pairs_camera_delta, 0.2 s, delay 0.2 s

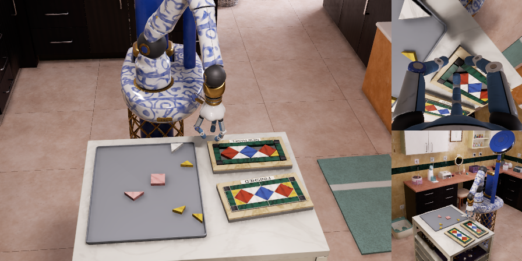R 56 12 1796, -2 76 65, 96 -16 23, 38, tips 0 -27 147, 23 13 147, -24 13 147. Base. Camera 2001, 1 -79 -61

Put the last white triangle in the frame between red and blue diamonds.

position x=-115 y=-5 z=+27 rotation rx=+2.9 ry=+15.7 rz=+16.9 grip=-1 thumb thumb_x=+0 thumb_y=+0 thumb_z=+0 index index_x=+0 index_y=+0 index_z=+0 middle middle_x=+0 middle_y=+0 middle_z=+0 | base forward=+0 left=+0 turn_left=+0.0
